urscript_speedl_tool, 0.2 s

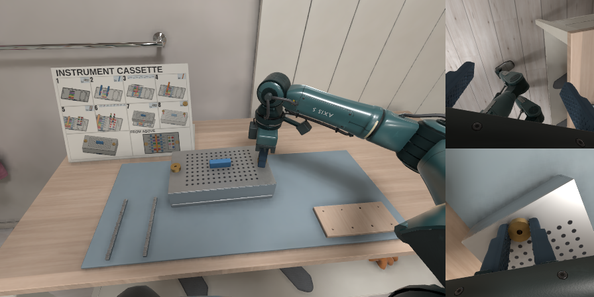R 112 403 428, 0 100 0, -19 0 -98, 25. L -487 327 8, -1 100 0, 30 0 95, 110. Base. Camera 1309, 0 65 76, 100 0 0

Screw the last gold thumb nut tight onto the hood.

speedl(in_tool([-0.001, -0.001, 0.000, 0.00, 0.00, 0.02]), a=5) # right
rq_move(162) # right
speedl(in_tool([0.000, 0.000, 0.000, 0.00, 0.00, 0.00]), a=5) # left
rq_move(0) # left
set_base([0.000, 0.000, 0.00])
